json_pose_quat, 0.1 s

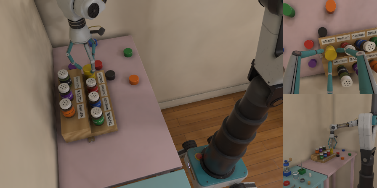R 596 -340 108, 0 4 -100, 61 79 3, 52, tips 0 -31 197, 29 16 199, -28 17 199. Base. Camera 528 386 796, -14 -60 -79, -97 22 0
{"arm": {"position": [0.596, -0.340, 0.108], "rotation": [0.005, -0.324, -0.946, -0.019], "gripper": 0.052, "thumb": [0.000, -0.031, 0.197], "index": [0.029, 0.016, 0.199], "middle": [-0.028, 0.017, 0.199]}, "base": [0.000, 0.000, 0.000]}

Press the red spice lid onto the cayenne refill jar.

{"arm": {"position": [0.586, -0.366, 0.129], "rotation": [0.005, -0.299, -0.954, -0.015], "gripper": 0.058, "thumb": [0.000, -0.035, 0.199], "index": [0.031, 0.019, 0.199], "middle": [-0.031, 0.018, 0.199]}}
